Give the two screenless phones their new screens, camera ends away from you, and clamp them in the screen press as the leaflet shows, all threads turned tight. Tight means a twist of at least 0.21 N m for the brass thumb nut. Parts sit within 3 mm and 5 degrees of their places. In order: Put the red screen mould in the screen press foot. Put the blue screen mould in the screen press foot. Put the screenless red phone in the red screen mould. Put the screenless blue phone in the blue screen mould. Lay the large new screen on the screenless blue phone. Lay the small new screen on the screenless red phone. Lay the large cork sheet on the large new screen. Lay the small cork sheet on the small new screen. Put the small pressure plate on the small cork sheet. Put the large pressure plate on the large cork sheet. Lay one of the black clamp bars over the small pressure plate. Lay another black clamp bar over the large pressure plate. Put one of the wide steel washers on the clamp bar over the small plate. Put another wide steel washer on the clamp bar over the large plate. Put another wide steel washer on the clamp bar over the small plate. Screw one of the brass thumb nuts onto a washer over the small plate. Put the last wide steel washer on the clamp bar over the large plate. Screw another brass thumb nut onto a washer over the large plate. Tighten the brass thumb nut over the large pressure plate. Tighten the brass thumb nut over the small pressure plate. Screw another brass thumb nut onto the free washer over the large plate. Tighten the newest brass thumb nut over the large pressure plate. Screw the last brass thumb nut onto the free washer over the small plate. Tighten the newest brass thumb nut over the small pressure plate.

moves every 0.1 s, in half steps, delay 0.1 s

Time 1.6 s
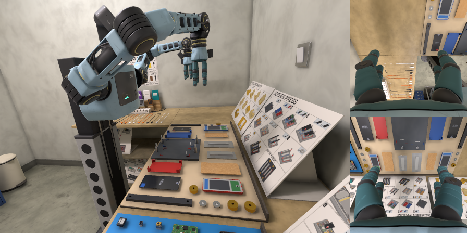C517 R522520427500600500518500598112t519434631i519566631m481566631r481434631e472479372 L519522547500600500482500402112t519566631i519434631m481434631r481566631e445476563

hold
hold
R489514491t500509500i500491500m500491500r500509500 L492510486t500490500i500510500m500510500r500490500
R483530489t500512500i500488500m500488500r500512500 L490526479t500488500i500512500m500512500r500488500
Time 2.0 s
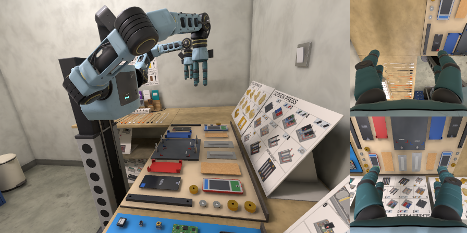C517 R522520427500600500519500598112t519436631i519564631m481564631r481436631e472479371 L519522547500600500482500402112t519564631i519436631m481436631r481564631e445476563

R470550479t500511500i500489500m500489500r500511500 L483542460t500489500i500512500m500512500r500489500
R459562470t500511499i500490499m500490499r500510499 L478552443t500498501i500504501m500504501r500496501
R444576460t500504500i500497500m500497500r500503500e482520433 L469562423t500485501i500523501m500523501r500477501
R437584453t500509501i500485501m500485501r500515501e475522429 L465570414t500496500i500506501m500506501r500494501
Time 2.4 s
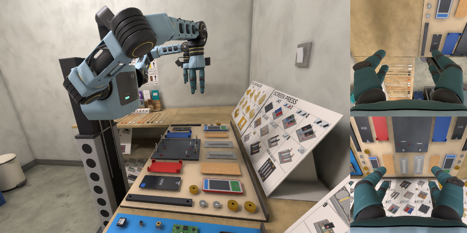C517 R518529424500600500518500598087t519450631i519552631m481552631r481448631e471481365 L517530540500600500482500402092t519555632i519446632m481446632r481554632e444477564

R432594452t500504500i500496500m500496500r500504500e472526429 L462578408t500483500i500526499m500526499r500474499
R432600452i500497500m500497500r500503500 L462584408t500505499i500492498m500492498r500507498
R431604453t500508499i500488499m500488499r500512499 L462588408i500491498m500491498r500509498
R432606452t500521498i500468495m500468495r500532495 L464592406
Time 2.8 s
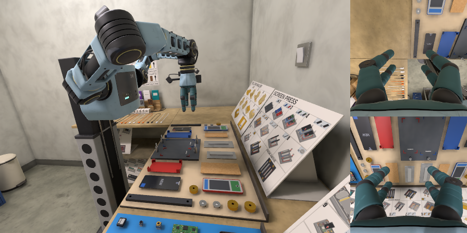C517 R505548415501600500519500598073t519456631i519544632m481544632r481456632e465487350 L510545523500600501482501402075t519548632i519456632m481456632r481544632e447478563

R431608450t500498500i500502499m500502499r500498499 L462594405e557494483
R431606450e468540448 L462596405
R431604450e466538452 L462596405499500499500
R431602450i500509500m500509500r500491500e465542453 L464594406
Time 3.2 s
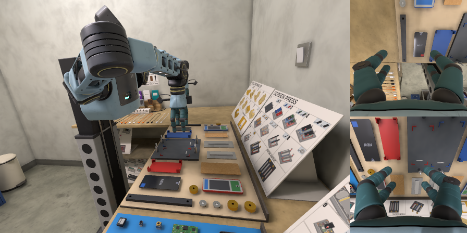C517 R495564408500600500519500598068t519457631i519540631m481540631r481460631e461493342 L505560509500600501482501402085t519551632i519450631m481450631r481551631e455477561

R432600452e463542455 L464592406
R434594453e462542459 L462590405e611510433
R439586459500500500500e463540466 L461586404e612540437
R448576464e469536472 L464582406e609564443
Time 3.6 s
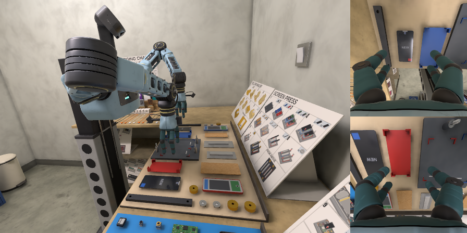C517 R484582399500600500518500598076t519454631i519546631m481546631r481454631e455500335 L499576493500600502482502402085t519551631i519449631m481449631r481551631e472474549

R461562474 L468574416e596572447
R472548483e485530487 L472566429e579564444
R483530491e492524491 L478556446e558548451
L485544462
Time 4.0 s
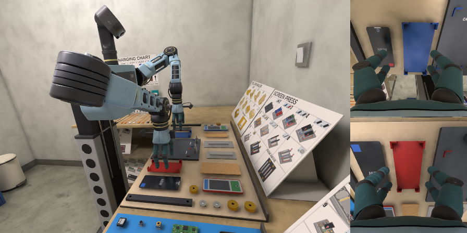C517 R477593395500600500519500598076t519454631i519546631m481546631r481454631e450507330 L493590478500600501482501402085t519551631i519449631m481449631r481551631e492486537

L492526477
hold
L499502499499502499500
L499500501
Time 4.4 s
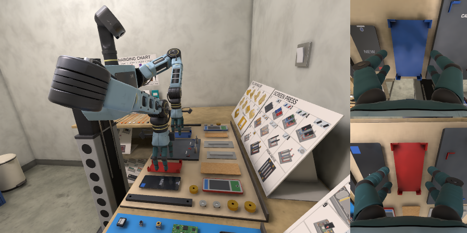C517 R477593395500600500519500598076t519454631i519546631m481546631r481454631e450508330 L492593475500600501482501402085t519551631i519449631m481449631r481551631e495488533

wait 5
R497498500
L497498503
hold
hold
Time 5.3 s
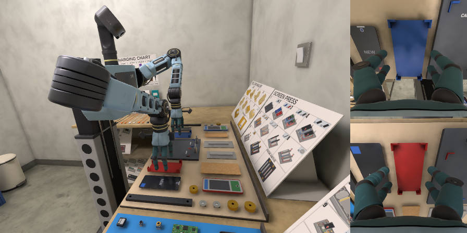C517 R477593395500600500519500598076t519454631i519546631m481546631r481454631e450508330 L492593476500600500481500402085t519551631i519449631m481449631r481551631e494488533

hold
R499508501 L499492499
R497516503 L499482499
R497524503 L497468500
R497528503 L499458501
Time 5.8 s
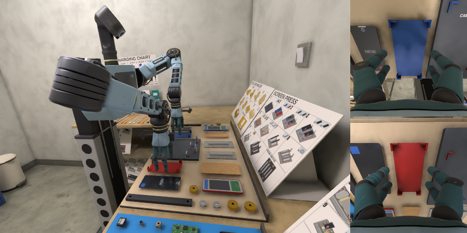C517 R477594395500600500519500598076t519454631i519546631m481546631r481454631e450508330 L492592475500600500481500402085t519551631i519449631m481449631r481551631e494487534

R499526501 L499452501
R497522500e501518499 L499454501
R497516500e499522499 L497462500
R497510500e494518494 L497470500
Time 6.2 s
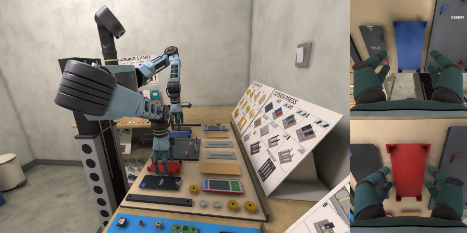C517 R477599395500600500519500598076t519454631i519546631m481546631r481454631e452511331 L492584476501600500481500402085t519551631i519449631m481449631r481551631e490484537

Re497512497
L499492501
R499500501500502500500
hold
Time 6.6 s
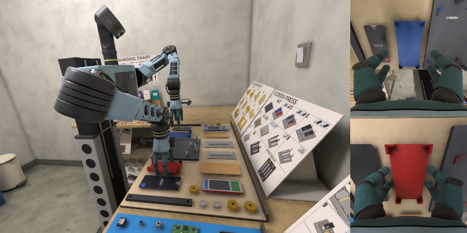C517 R477600395500600500519500598076t519454631i519546631m481546631r481454631e451513331 L492580476500600500481500402085t519551631i519449631m481449631r481551631e489482538

hold
hold
L501498504500498500500
L510496516503494497500
L522492531503488494500
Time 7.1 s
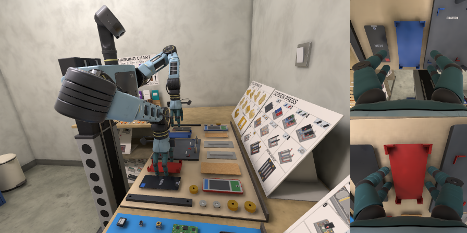C517 R477600395500600500519500598076t519454631i519546631m481546631r481454631e451513331 L492580476500600500481500402085t519551631i519449631m481449631r481551631e489482539

L534488551506482492500e469490531
L542482568507476487500e457486542
L548478585509470486500e446486548
L548474596509464486500e435490559
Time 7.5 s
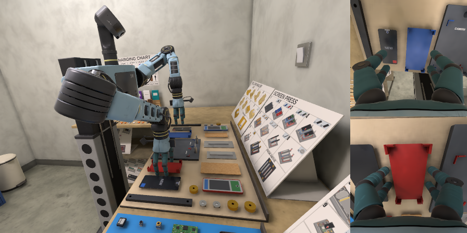C517 R477600395500600500519500598076t519454631i519546631m481546631r481454631e451513331 L498579483504600503490503401085t519551631i519449631m481449631r481551631e484481544

L542474605506460489500e426500565
L533476605501458490500e419512569
L519482599499456493500
L507492586493458496500
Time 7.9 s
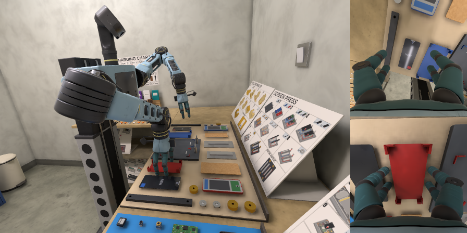C517 R477600395500600500519500598076t519454631i519546631m481546631r481454631e451513331 L506574502510599507516505401086t519551631i519449631m481449631r481551631e467483559

L494502565489462500500e426568565
L484514538483468503500e436586558
L477524506479476507500e455604548
L475530474476488510500e474612534
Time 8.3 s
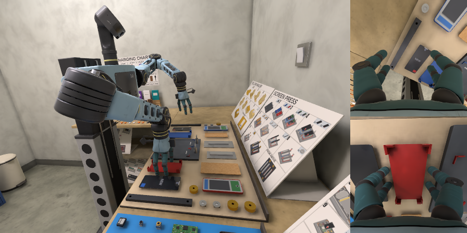C517 R477600395500600500519500598076t519454631i519546631m481546631r481454631e451513331 L506575513509600501538497407086t519551631i519449631m481449631r481551631e455495569

L473532445474500511500e498622521
L472528421477512511500
L472522404480522511500e545612489
L471516397486530508500e562592475
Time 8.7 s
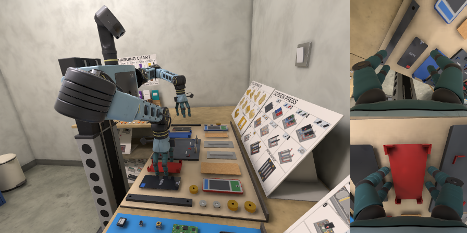C517 R477600395500600500519500598076t519454631i519546631m481546631r481454631e451513331 L502580505504599487539487409086t519551631i519449631m481449631r481551631e455511572

L471510397491536506500e574570466
L471504402499542501500e584550457
L471502416504544499500e587530448
L475500432510544496500e582514450
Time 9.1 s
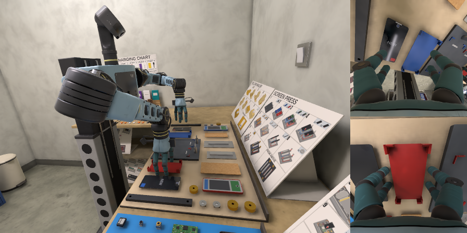C517 R477600395500600500519500598076t519454631i519546631m481546631r481454631e451513331 L497582486496598482518483403086t519551631i519449631m481449631r481551631e470526564

L478500449513540493500e574498449
L483500463516536493500e567486454
L487500476517532492500e557480458
L492500486517526492500e547480462
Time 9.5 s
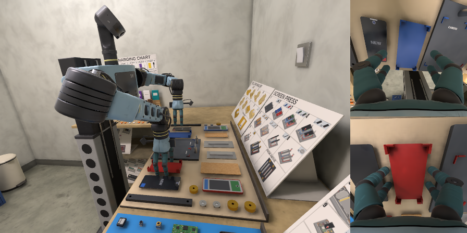C517 R477600395500600500519500598076t519454631i519546631m481546631r481454631e451513331 L493582477496599490496490401086t519551631i519449631m481449631r481551631e480526558

L494498494514520492500e533480473
L496498499510514496500e523484477
L497498500506508497500
hold
